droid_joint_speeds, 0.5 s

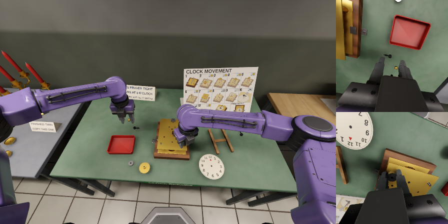R joints 83 35 83 109 -70 -97 -100, 434 -75 97, 0 0 -100, -42 91 0, 23. L joints 105 42 63 94 -54 -87 -105, 535 199 147, 0 0 -100, -3 100 0, 37. Torso joints 805. Base. Head 0 50. Camera 127 0 696, 64 0 -77, 0 -100 0

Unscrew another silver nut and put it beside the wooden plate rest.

[-0.07, 0.00, 0.08, 0.00, -0.01, -0.07, -0.68, 1.00, 0.00, 0.00, 0.00, 0.00, 0.00, 0.00, 0.00, 0.60, -0.001, 0.000, 0.000, 0.000, 0.00, 0.00]
